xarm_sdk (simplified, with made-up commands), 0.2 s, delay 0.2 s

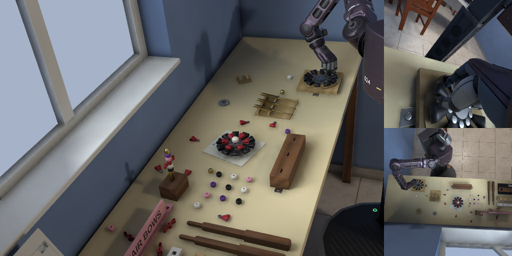R 29 -428 35, -3 2 -100, -27 96 3, 11, tips 13 23 104, 13 55 106, 5 37 60, -8 34 53, -18 33 48. Base. Camera 946 1152 1021, -16 -82 -55, -95 28 -13
arm.set_servo_cartesian([28.7, -427.6, 34.5, 178.2, -1.1, -164.5])
arm.set_gripper_position(113)
arm.move_thumb(12.6, 22.9, 104.3)
arm.move_index(13.5, 55.5, 105.7)
arm.move_middle(5.4, 37.0, 59.6)
arm.move_ring(-7.8, 33.5, 53.1)
arm.move_little(-17.9, 32.8, 47.8)
base.move(0.0, 0.0, 0.0)

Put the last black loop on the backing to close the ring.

arm.set_servo_cartesian([26.7, -427.8, 35.4, 178.2, -1.1, -164.5])
arm.set_gripper_position(273)
arm.move_thumb(12.9, 11.1, 104.4)
arm.move_index(11.5, 64.0, 105.3)
arm.move_middle(5.4, 37.0, 61.5)
arm.move_ring(-7.8, 33.5, 55.1)
arm.move_little(-17.9, 32.8, 48.7)
base.move(-0.2, 0.0, 0.0)
